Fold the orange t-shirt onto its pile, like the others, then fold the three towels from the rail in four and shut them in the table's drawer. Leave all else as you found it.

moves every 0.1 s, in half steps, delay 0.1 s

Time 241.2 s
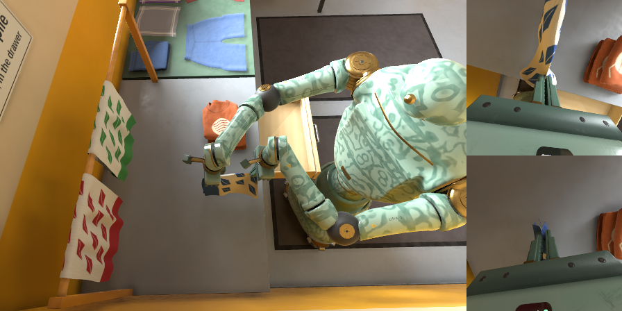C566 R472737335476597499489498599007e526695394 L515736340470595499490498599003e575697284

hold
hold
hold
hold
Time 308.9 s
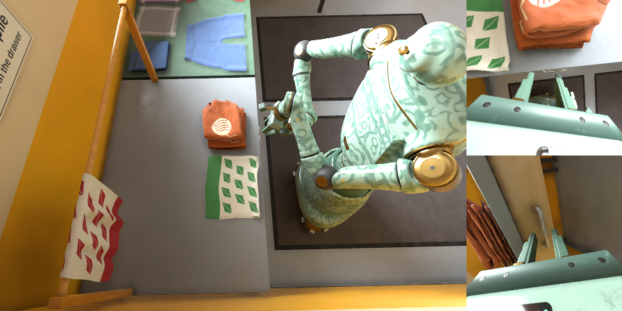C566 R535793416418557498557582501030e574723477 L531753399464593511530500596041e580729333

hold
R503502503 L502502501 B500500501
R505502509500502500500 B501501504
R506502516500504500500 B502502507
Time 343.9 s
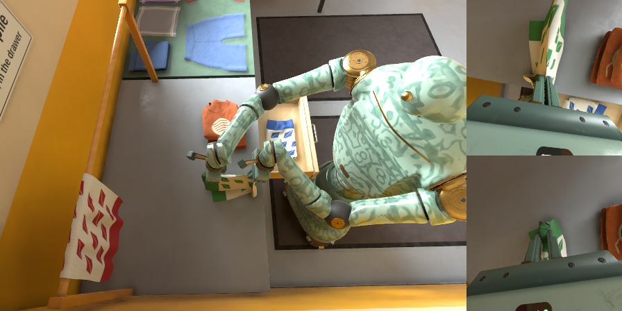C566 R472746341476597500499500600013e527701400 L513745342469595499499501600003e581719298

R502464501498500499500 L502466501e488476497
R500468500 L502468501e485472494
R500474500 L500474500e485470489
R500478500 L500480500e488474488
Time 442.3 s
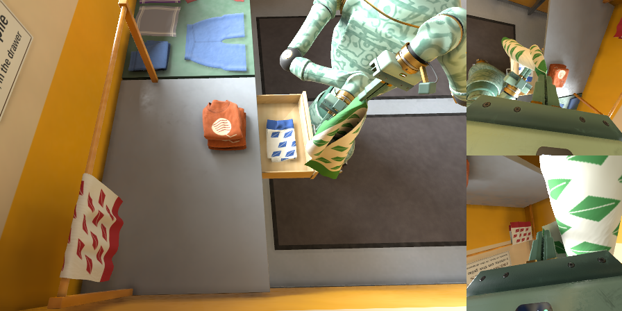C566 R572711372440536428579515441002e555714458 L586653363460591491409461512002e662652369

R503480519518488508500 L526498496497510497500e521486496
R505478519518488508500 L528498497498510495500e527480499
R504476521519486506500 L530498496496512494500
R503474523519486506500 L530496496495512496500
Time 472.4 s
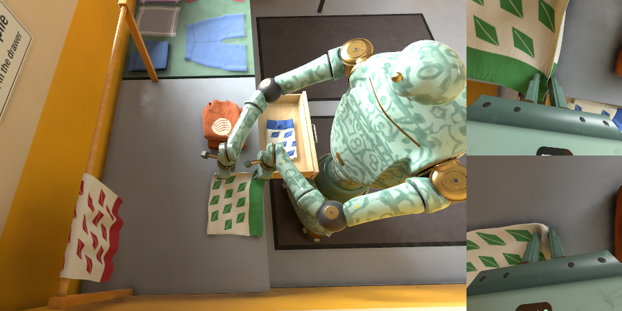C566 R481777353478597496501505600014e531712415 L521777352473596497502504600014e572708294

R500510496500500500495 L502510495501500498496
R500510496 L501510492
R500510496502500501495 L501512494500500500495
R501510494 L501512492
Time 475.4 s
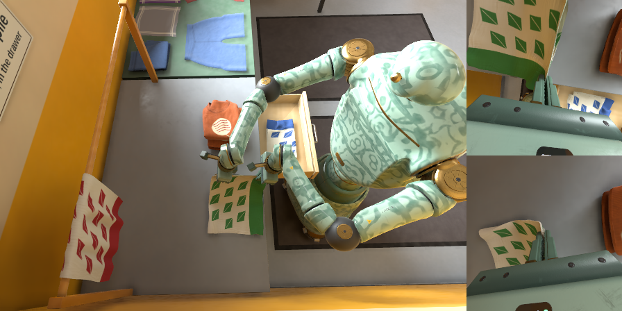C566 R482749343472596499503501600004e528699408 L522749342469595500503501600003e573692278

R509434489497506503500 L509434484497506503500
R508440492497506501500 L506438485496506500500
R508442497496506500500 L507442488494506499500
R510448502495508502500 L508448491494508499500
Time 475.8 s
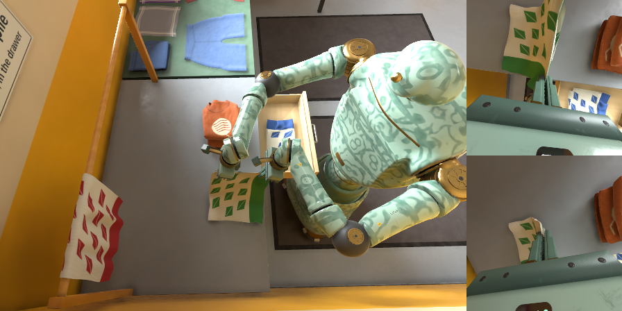C566 R484735341471596498507504600004e527692409 L524735338467594498507505600003e574682275

R510452507495510502500 L510452493496510500500
R510456511494512499500 L510456493494512499500
R514456513492514499500 L510458491492514499500
R515458515492518499500 L511458490492518499500
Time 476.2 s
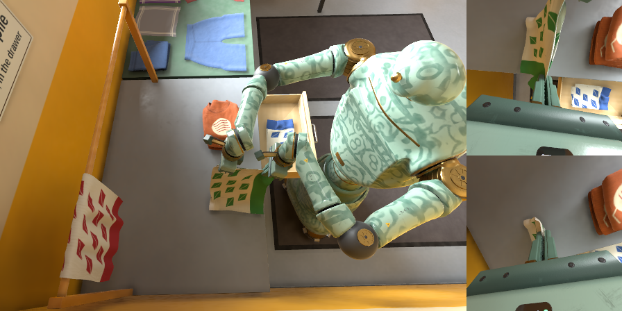C566 R486726343470595496515509599004e525687413 L526726337467594497515509599003e575675274

R518462514492520499500 L511462490491520500500
R511480509495512498500 L508478492494512499500
R505494504 L503494497
R499502502
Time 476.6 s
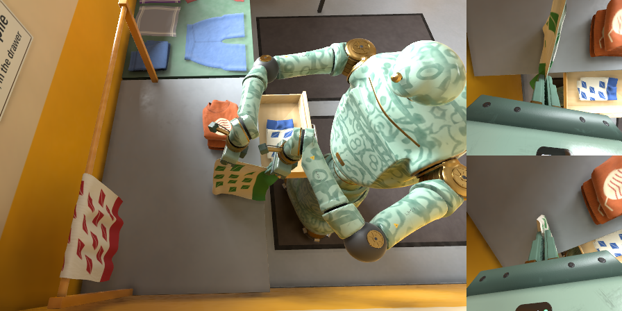C566 R489719345470595494525513596004e525684416 L527719335467594495525513596003e576671272

hold
hold
R502502501500502500500
hold
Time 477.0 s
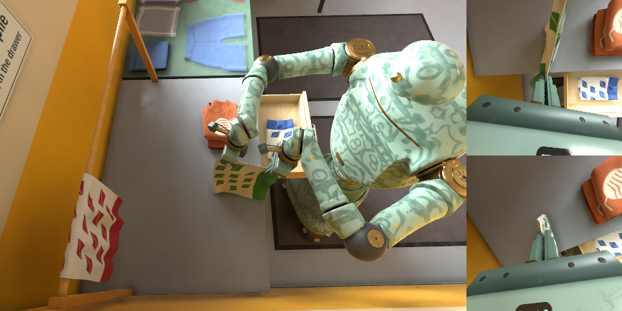C566 R488719345470595495525513596004e525684416 L527719335467594495525513596003e576671272

hold
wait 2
R502500501 L502498501500502500500
R509486508496510500500 L506486496496512500500
R517472516492522499500 L509472489492522499500
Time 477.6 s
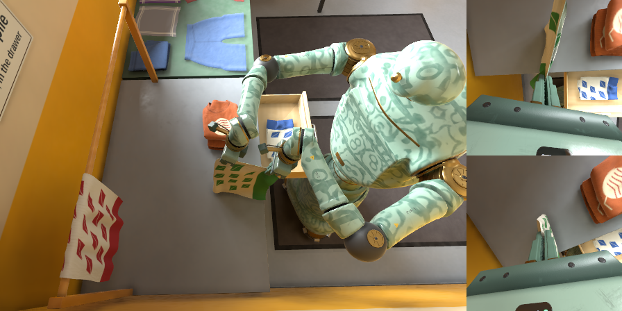C566 R489718346470595494528514595004e524683417 L528718335467594496528515595003e576670272

R522468520489526500500 L511468485489526500500
R523472521489526500500 L510470487487524499500
R522478519489524500500 L507478488487524499500
R522482520489524500500 L507482490489524500500
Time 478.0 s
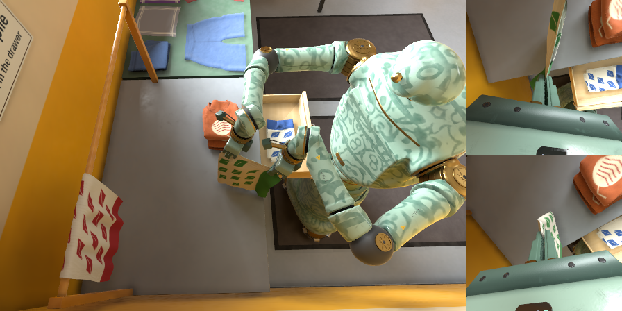C566 R493712349469595493544521587004e524678423 L529712332466594494543521588003e578667270

R522484520489524500500 L506484492488522501500
R522484520491524500500 L505484493488522501500
R523486523490522502500 L503486497488522501500
R522488525490522502500 L501488498488522501500
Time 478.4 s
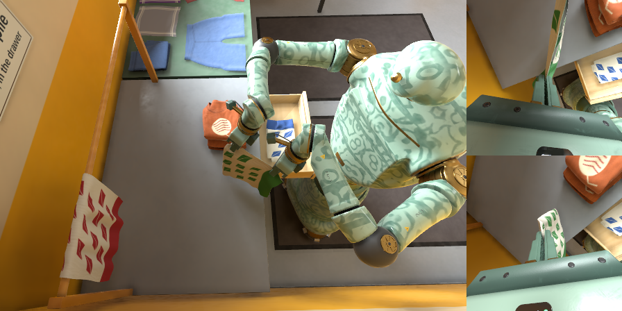C566 R498708354467594491558528576004e524674430 L530708330464593492558528577003e579665269

R521488527490522502500 L502490501488522501500e498498504
R523488527490522502500 L501490503488520501500
R523492527490520502500 L500490504489520504500
R523494527492520503500 L499492508489520504500
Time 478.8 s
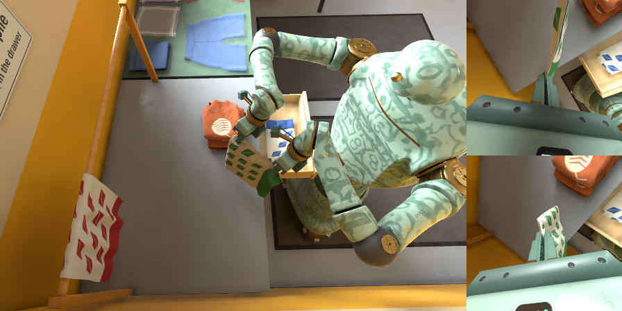C566 R503705360462592489570536562004e526671437 L530705331461592491569536562003e579665270

R521494527492520503500 L499494508490520502500
R521494527492520503500 L499494508490518502500
R521496527492518503500 L498496510489518504500
R519496526491518505500 L497496512489516504500
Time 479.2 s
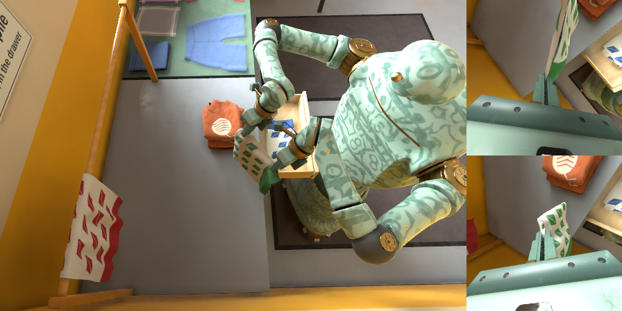C566 R507704365459590489576541550004e527668443 L529704332458590490576541551003e578665271

R517496525493516506500 L497498512491516505500
R518498523494516504500 L498498510492516503500
R517500521494514504500 L498500510492514503500
R515500520494514504500 L497500512494512504500
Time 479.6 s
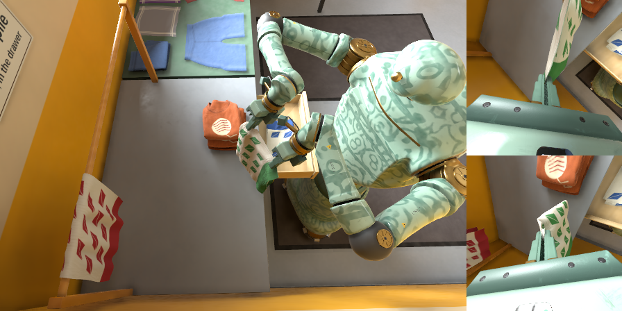C566 R511703370454588489580547538004e529666448 L529703335454588489580546538003e576665273

R514500519494512504500 L497502512494512504500
R513502515497510503500 L499502508494510504500
R509502508499508502500 L498500504497506503500
hold
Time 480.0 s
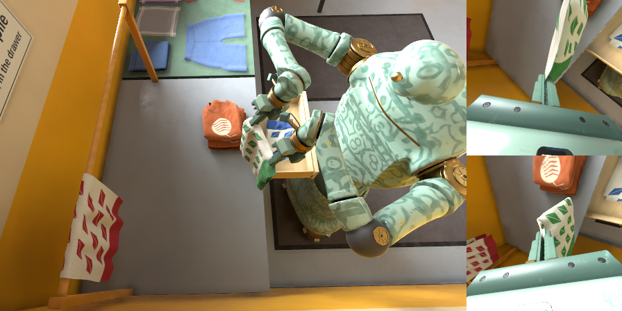C566 R514703374451586490581550530004e530664450 L528703337451586489581550530003e576666274

R502502501500500500500
hold
hold
R500500500 B499500499
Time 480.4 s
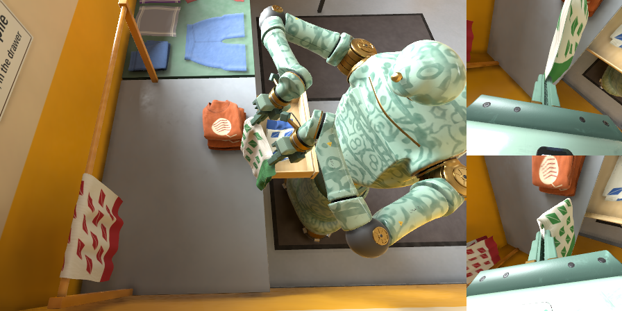C566 R514703374451586490581550529004e530664450 L528702337450586490581550530003e576666274

B492499493
L502502501 B480497480
B466495466
B454494454
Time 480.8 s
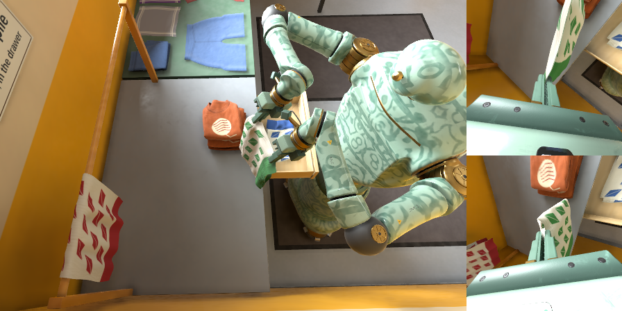C566 R521703384451587493583550525004e542664460 L532703346450586493583550525003e577666282

B445493447
B441493443
B441494443
B446494446
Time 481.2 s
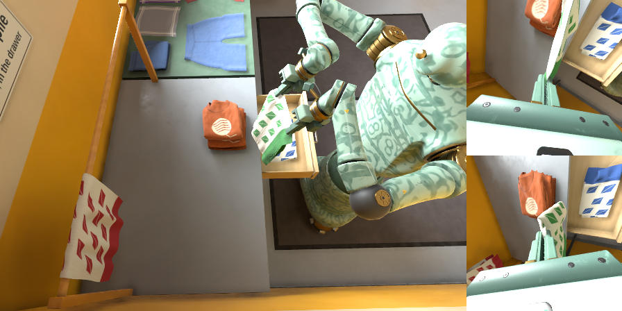C566 R544703411450586500586550513004e580664485 L550703372449586500586550513003e586666304

B454494454
B465495465
B478497479
hold
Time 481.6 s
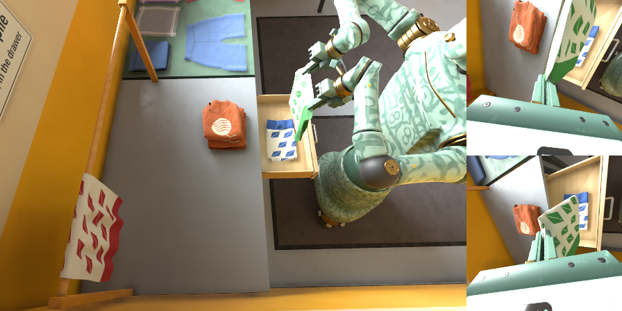C566 R566702431450586506586550502004e607664498 L567702392449586506586551502003e592666317

hold
hold
hold
hold
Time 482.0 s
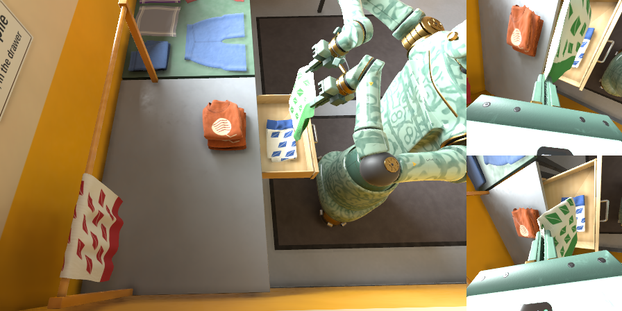C566 R566703431450587507587550501004e607664498 L567703392450586506587550502003e593666317

hold
hold
hold
R502502501
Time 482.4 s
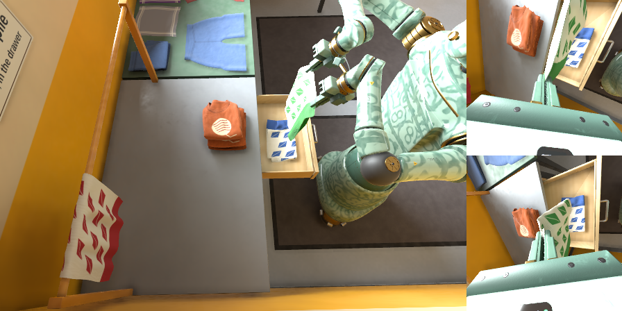C566 R567703431450586507587550501004e607664498 L567703392450586506586550502003e593666317

hold
hold
hold
hold
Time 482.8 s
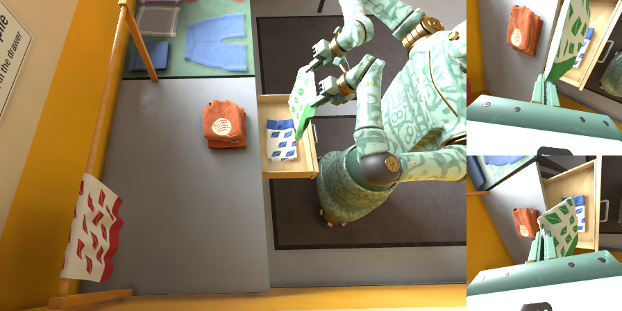C566 R567703431450586507587550501004e607664498 L568703392450586506586550502003e593666317

hold
hold
hold
hold
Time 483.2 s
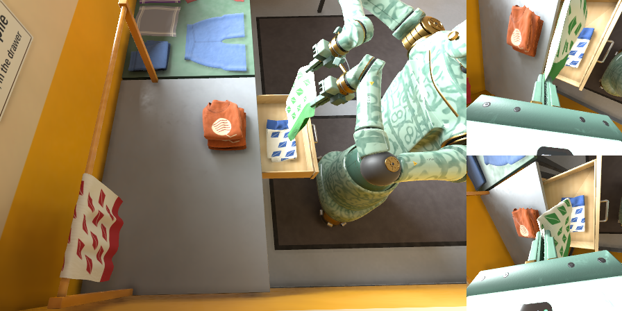C566 R567703431450586507587550501004e607664498 L568703392450586506586550502003e593666317

hold
hold
hold
hold
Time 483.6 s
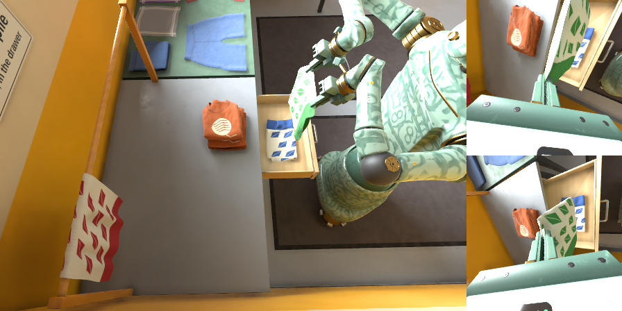C566 R567703431450586507587550501004e607664498 L568703392450586506586550502003e593666317

hold
hold
hold
hold
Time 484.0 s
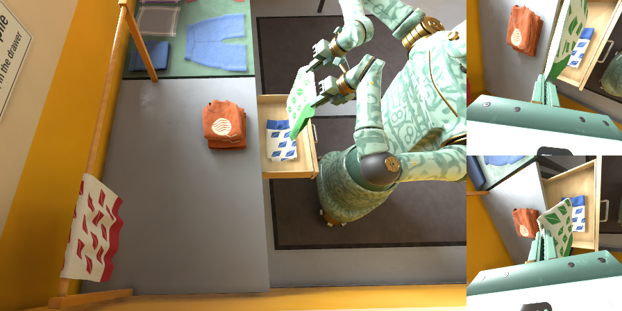C566 R567703431450586507587550501004e607664498 L568703392450586506586550502003e593666317

hold
hold
hold
hold
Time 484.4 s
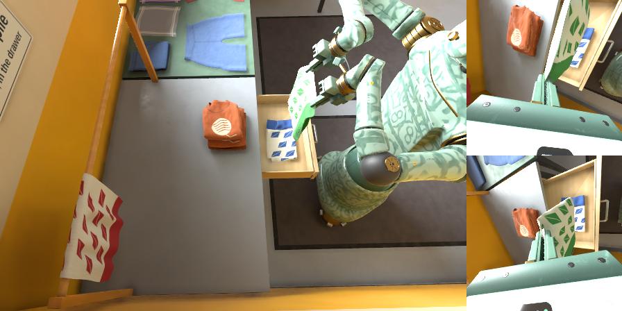C566 R567703431450586507587550501004e607664498 L568703392450586506586550502003e593666317

hold
hold
hold
hold
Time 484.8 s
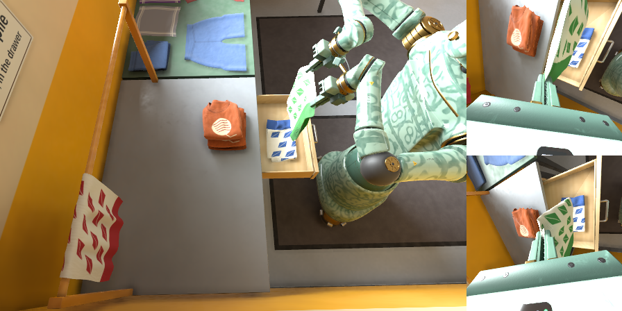C566 R567703431450586507587550501004e607664498 L568703392450586506586550502003e593666317

hold
hold
hold
hold
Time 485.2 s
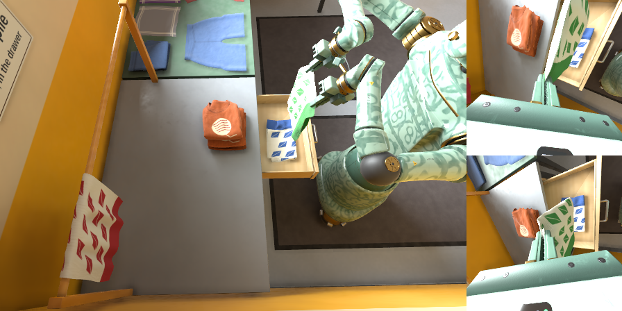C566 R567703431450586507587550501004e607664498 L568703392450586506586550502003e593666317

hold
hold
R504510500 L504510500
R509518500498498499500 L508520501498498499500
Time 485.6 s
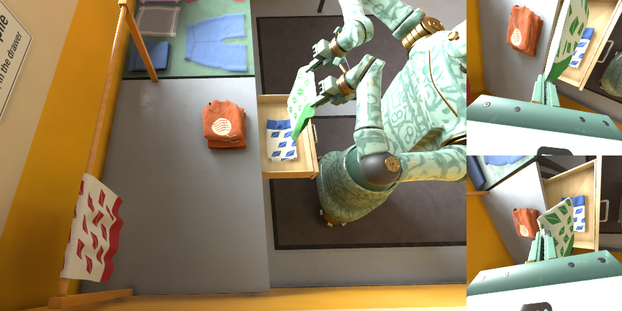C566 R567703431450586507587550501004e607664498 L568703392450586506586550502003e593667317

R511524500 L509526500499498497500
R510528502 L511526500
R508530501 L511528500
R511532500499500497500 L509532500498500499500
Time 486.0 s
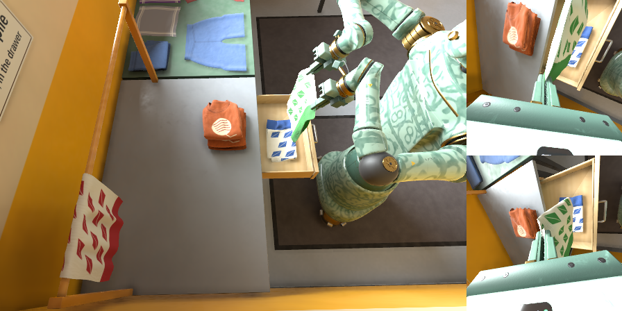C566 R569708432450587505587550502004e607668500 L570708392451587506587549502003e592669318

R511534500 L509534500
R511536500 L510536502499500497500
R511538500499500497500 L511538500
R508538501 L509540500
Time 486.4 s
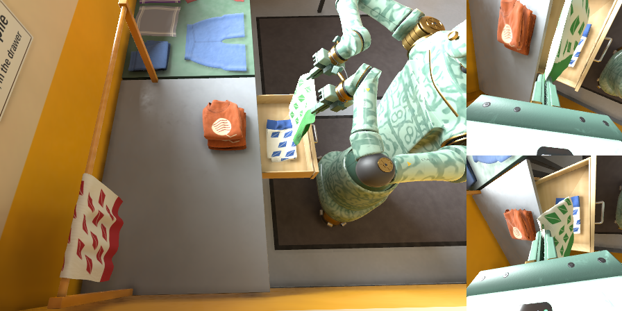C566 R571715432451587505587549502004e607672500 L571715392452588505588548502003e592673318

R508542501 L509542500499500497500e497528501
R506544501 L506544501
R504546500501500498500 L504546500
R502548501 L503548499
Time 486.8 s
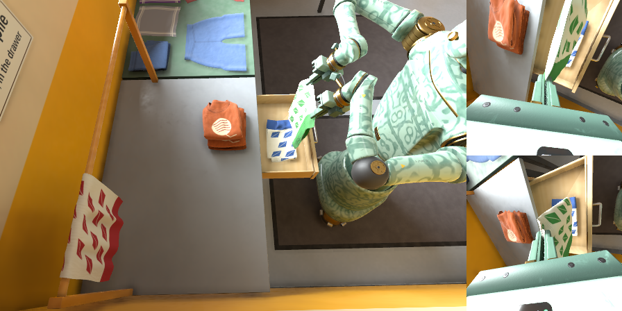C566 R572724432452588504588548501004e607677501 L573724392453588504588547502003e591680318

R502550501499500497500 L503550499501500498500
R502550501 L502552501
R502550501 L500550500499500497500
R500550500501500498500 L498548499
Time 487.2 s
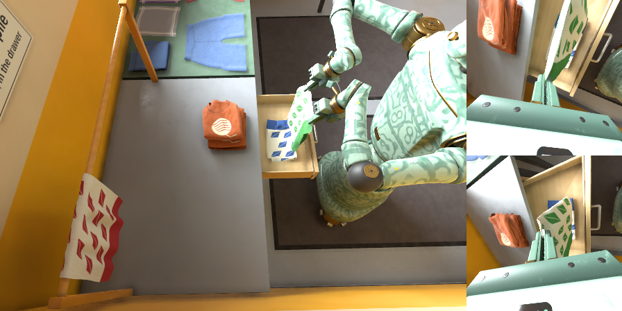C566 R572734432454589504589546501004e607685501 L573734392454589505589546502003e592688318

R489546500 L490546498499502497500
R477542499499500497500 L479544497
R470540498500500496500 L470540498501500498500
R468538499 L468538499502500496500e507532499
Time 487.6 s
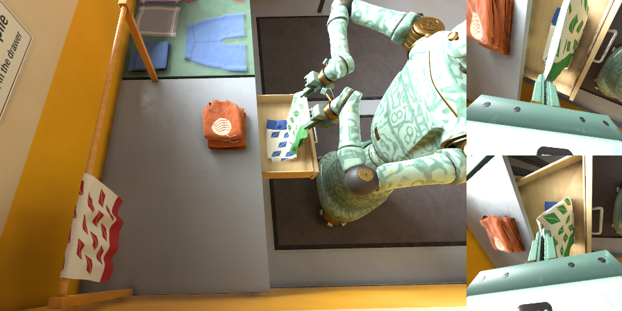C566 R569744432456590504590544502004e607690499 L570744392456590504590544501003e593695318

R468536499499500497500 L466536498499500497500
R468534499 L466536498499500497500
R465534500496500498500 L465534500
R463532499 L465532500498500499500
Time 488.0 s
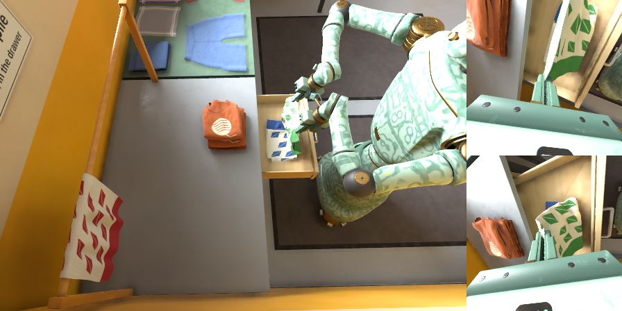C566 R562752432458591504591542502004e606695497 L562752392458591504591542501003e594701319

R466532498499498497500 L466532498498498499500
R468532499 L467532496499498497500
R468532499498500499500 L468532499
R468530499498500499500 L470530500
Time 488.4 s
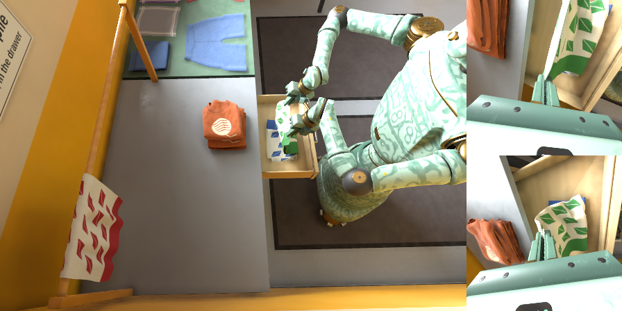C566 R554759431460591503591540502004e605699495 L555758392460592503592540502003e595704321

R471528501 L472528499501500498500
R472528499501500498500 L472528499
R472526499 L472526499
R474526500 L474526500500502500500
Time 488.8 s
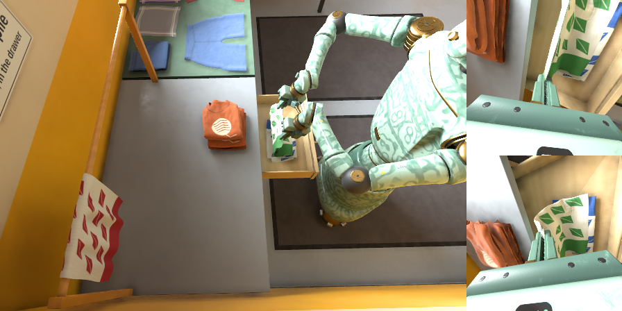C566 R547765431461592503592539502004e603702491 L548765392461592503592539502003e595707324

R478524499498500499500 L477524499
R478522499 L478522499501500498500
R480520500501502498500 L480520500
R483520499 L481520498
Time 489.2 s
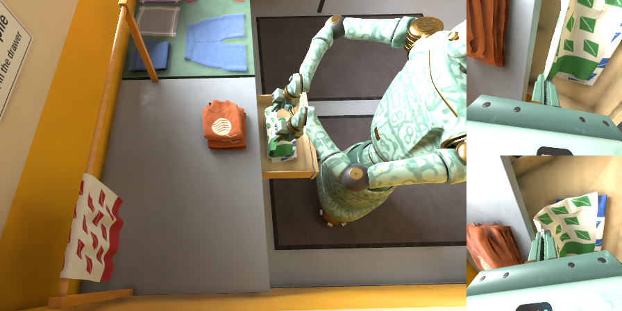C566 R542769431462592502592538502004e602704488 L543769392462592503593538502003e596709327

R483518499500500500500 L484518497
R486516498 L486516498498500499500
R491510500 L491510500
hold
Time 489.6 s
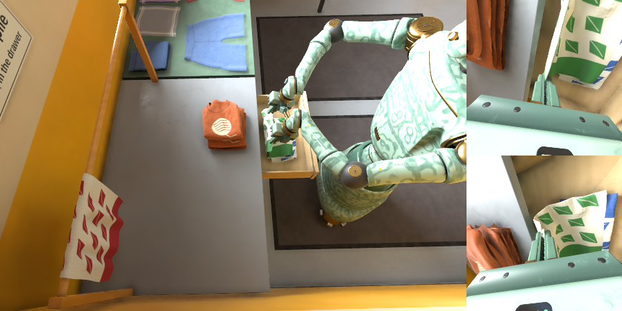C566 R538773431462593503593538502004e601705485 L539773392463593503593537502003e596710330

hold
hold
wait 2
R502508501501500498500 L502510501
R504516500 L502518501
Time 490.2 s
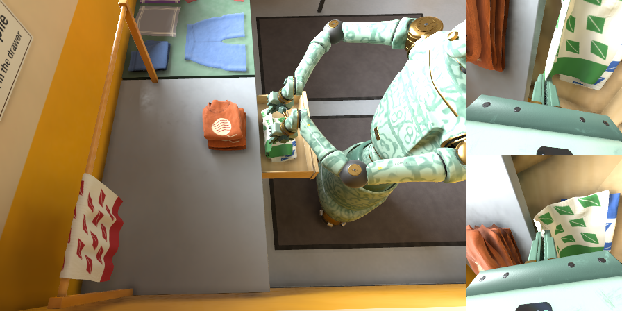C566 R538773431462592503593538502004e601706485 L539773392462593503593538502003e597710330

R506522501 L504522500
R508522501 L508520501
R513520501 L513520501
R519516502 L517518501
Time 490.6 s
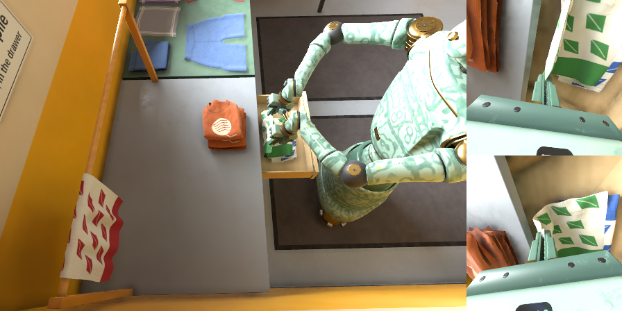C566 R540777431463593503593537502004e602708485 L540777392462593503593537502003e597712330

R525516502499500497500 L524516500501500498500
R530516502 L530516500
R533518504 L534518502
R536518503501502498500 L536520503499500497500
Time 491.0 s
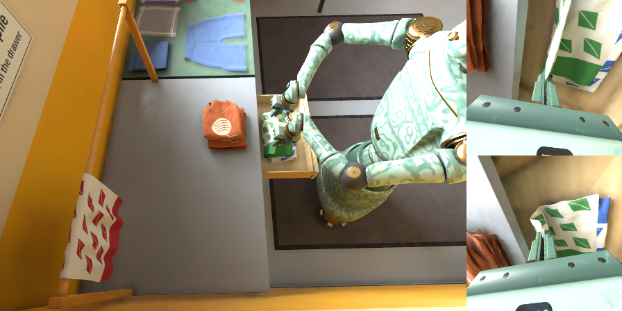C566 R545780432464593503593536502004e604709488 L546781392463593503593537502003e599715328

R534520502 L534520502
R531522503502500496500 L530522500502500496500
R530524502500500496500 L529524499
R527526503 L526526500499500497500
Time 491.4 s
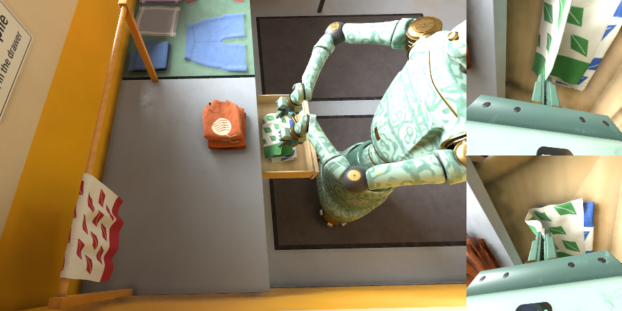C566 R552785432465594503594535502004e606711489 L553785392465594504594535502003e600718326

R525526502499500497500 L526526500499500497500
R523524501500500496500 L526526500500500496500
R522524501 L522524499500500496500
R522524501502500496500 L520522500500500496500
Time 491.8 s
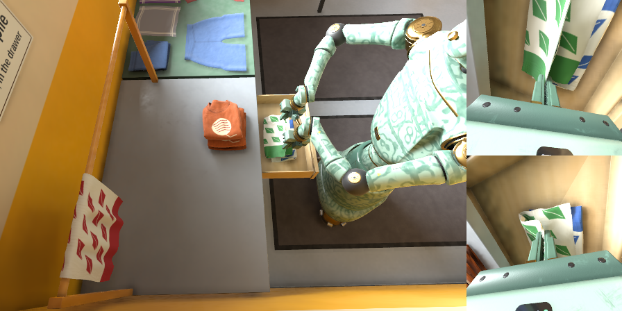C566 R558790432468595503595532501004e608714490 L558790393467594503594533502003e602721326

R517522501502500496500 L517522501
R514520502500500496500 L515522500500500496500
R513520501500500496500 L511520500500500496500
R513518501500500496500 L511518500500500496500
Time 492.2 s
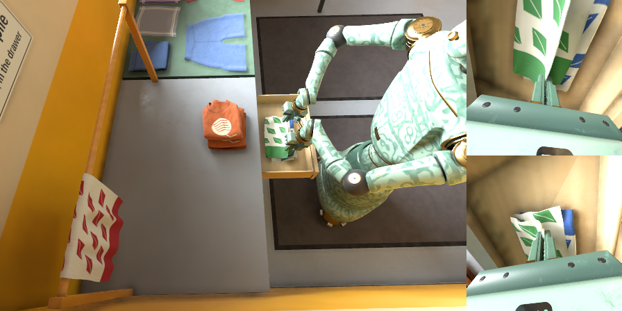C566 R561794432470595503596530502004e609716490 L562794393470595504595530502003e603723326

R511516500 L509516500
R506514501502500496500 L507514499499500497500
L504510500499500497500
L503504499
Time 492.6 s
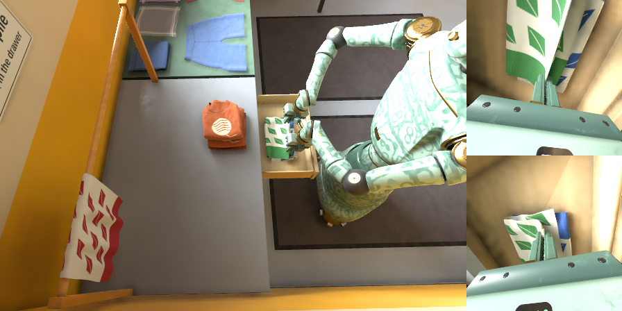C566 R563797432473596503596527502004e609717489 L563797393472596503596528502003e604724327

hold
R502502501
hold
hold
R504504500498500499500 L503506499499500497500
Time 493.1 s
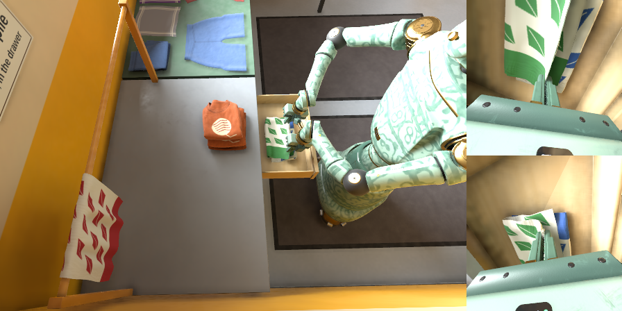C566 R563797432473596503596527502004e609717489 L564797393472596503596527502003e604724327

R508506501499500497500 L507508499500500496500
R508508501500500496500 L507506499500500496500
R506506501500500496510 L507506499500500496510
R504504500502500496506 L504504500500500496507
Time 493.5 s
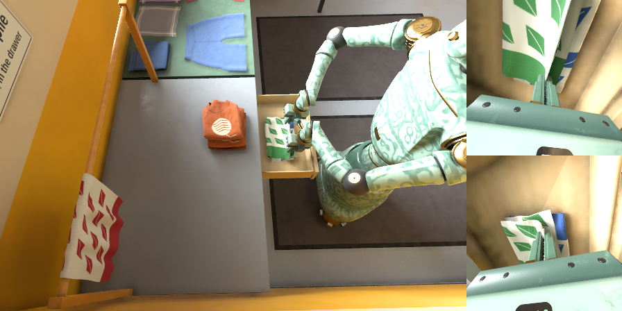C566 R564798432475597502597525502011e610717489 L565798393475597503597524502005e604724327

R506502501501500498504 L504502500499500497510
R507502499499500497500 L508502501499500497500
R511502500500500496500 L513502501500500496503
R517502501501500492500 L517502501501500492500
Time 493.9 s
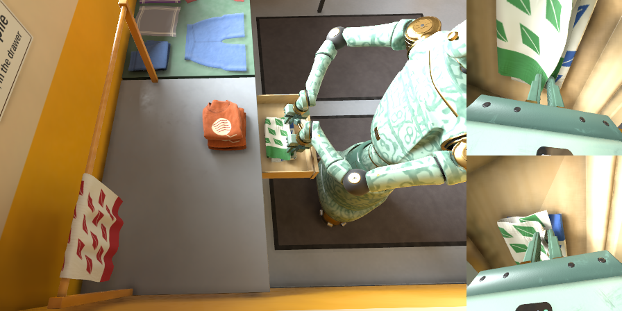C566 R566798433477597503597523502015e610717489 L566798393478597503597522502013e604724327

R522502499500500491500 L520502500500500491500e495492496
R522500499500500491500 L523502501500500491500e495490496
R523498501501500492500 L523498501501500492500
R523494501501500494500 L522494499501500494500
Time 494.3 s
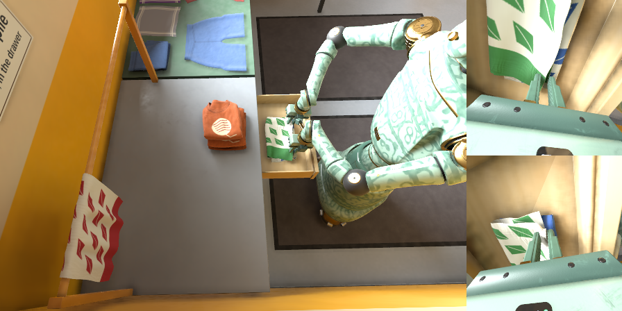C566 R570798433484599503599516502015e610716490 L571798393484599503599516502016e604724326

R520490500 L520490500
R517482501501500503500 L516482503498500504500
R513474501500500509500 L513474501499500508500
R507462499498500514500 L509464500501500513500
